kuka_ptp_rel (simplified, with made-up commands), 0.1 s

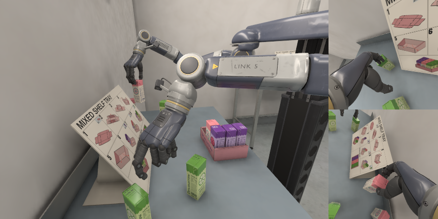R joints 55 86 -48 53 84 -92 -40, 584 -421 1142, 0 0 -100, 82 57 0, 34, tips 16 19 124, 23 68 125, 7 68 125, -10 43 56, -22 42 51. L joints 15 91 -89 64 57 -76 69, 664 87 1028, 0 0 -100, -96 -28 0, 82, tips 14 2 124, 24 -95 125, 6 -95 125, -10 -40 66, -21 -39 60. Torso joints 606. Base. Camera 754 389 1293, -34 -87 -37, -92 39 -7

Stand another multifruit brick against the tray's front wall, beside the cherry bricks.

R: PTP_REL {A1 0.00, A2 0.12, A3 0.04, A4 0.00, A5 0.04, A6 -0.08, A7 0.06}
R: GRIP(19.1)
L: PTP_REL {A1 -2.07, A2 0.15, A3 0.12, A4 -6.33, A5 0.80, A6 0.89, A7 -2.07}
SET_torso({t1 -1.0})
